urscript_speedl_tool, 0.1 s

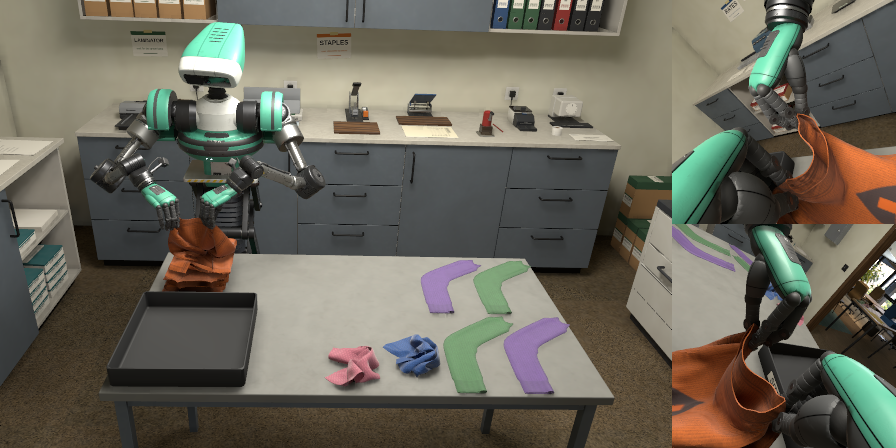R -481 802 1611, 18 98 -4, 80 -17 -58, 0, tips 13 43 125, 21 53 126, 2 49 126, -12 46 122, -28 49 109. L -374 797 1620, -20 98 -4, 83 19 52, 0, tips 14 -40 125, 21 -53 126, 2 -49 125, -13 -47 121, -28 -49 109. Base. Camera 1012, 1 44 90, 100 -3 0

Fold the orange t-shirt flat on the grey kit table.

speedl(in_tool([-0.028, 0.029, 0.041, 0.26, 0.07, 0.28]), a=5) # right
rq_move(255) # right
set_thumb([0.000, 0.000, 0.000]) # right
set_index([0.000, 0.000, 0.000]) # right
set_middle([0.000, 0.000, 0.000]) # right
set_ring([0.000, 0.000, 0.000]) # right
set_little([0.000, 0.000, 0.000]) # right
speedl(in_tool([-0.051, -0.003, 0.039, -0.24, 0.05, -0.42]), a=5) # left
rq_move(255) # left
set_thumb([0.000, 0.000, 0.000]) # left
set_index([0.000, 0.000, 0.000]) # left
set_middle([0.000, 0.000, 0.000]) # left
set_ring([0.000, 0.000, 0.000]) # left
set_little([0.000, 0.000, 0.000]) # left
set_base([0.000, 0.000, 0.00])
